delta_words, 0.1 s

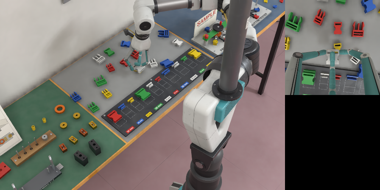R -39 1312 1299, -10 99 8, 92 6 40, 34, tips 0 -27 200, 24 15 200, 14 -8 183. Camera 1362, -1 76 65, 100 1 0

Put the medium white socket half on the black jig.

R right 74 away 13 cw 2 close 15t500507498i492489497m500500500
